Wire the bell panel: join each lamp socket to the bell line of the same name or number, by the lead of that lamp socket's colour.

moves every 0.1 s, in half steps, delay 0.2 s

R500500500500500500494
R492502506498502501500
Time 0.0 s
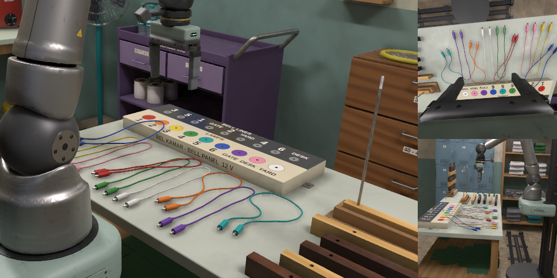C521 R488575530500600500425500566110e460479453

R480504516495504503479
R460508530491506508500
R440514546487510514482
R425520557486512515500
R417528562484514516481
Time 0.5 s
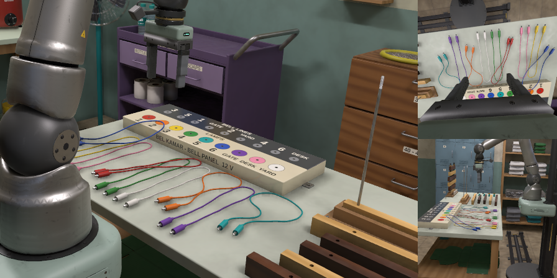C521 R482576535495600495427500569072e461480457

R417532562483514517500
R419536563484514519483
R420538560486514519500
R420542557486514519492
R422546559486514519500
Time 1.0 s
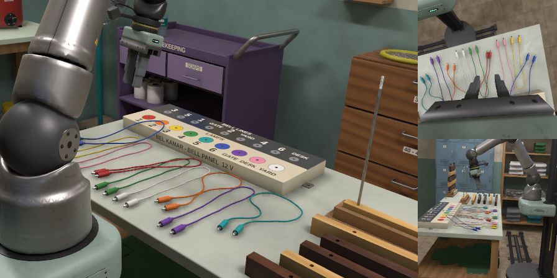C521 R459584552478596481437500578033e464491478

R423550558488514521500
R425552554488514521500
R428558554489516520500
R430564553490516521500
R435568550490514521500
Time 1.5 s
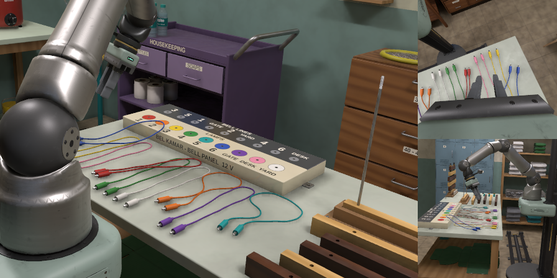C521 R438598568457586473448501585025e464509499

R441576545490514521500
R447582539490514521500
R458584531492514520500
R470580523495512518500
R483562514496508512500
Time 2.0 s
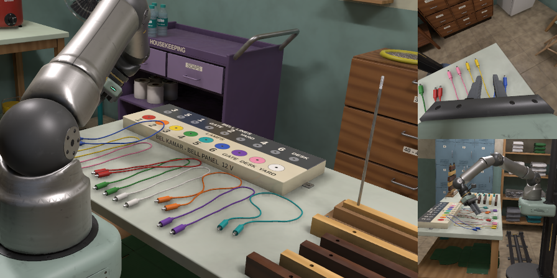C521 R422618580438573472460501592025e463534514

R495540506497506507500
R498522501
R500508500
hold
hold
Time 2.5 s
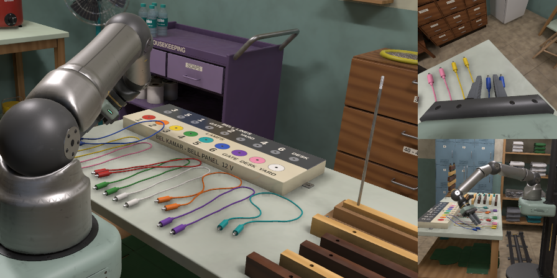C521 R418631583430567474465500594025e464549519

R502502499
R503512501
R501522502
R501528502
R501530502
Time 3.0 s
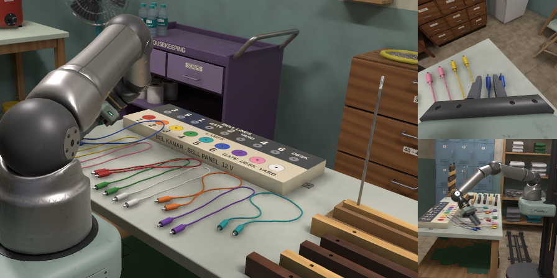C521 R419632583430567474465500594025e464549519

R501524502500502500500
R501512502
R502504499
hold
hold
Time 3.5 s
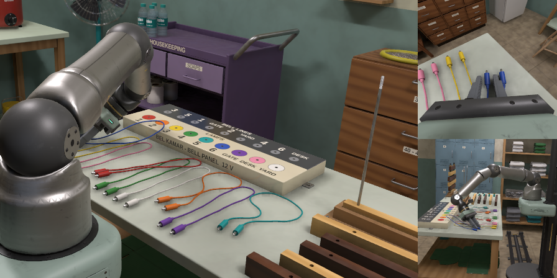C521 R419637583430567475466500594025e464554520

R502504499500500500475
hold
hold
hold
hold
hold
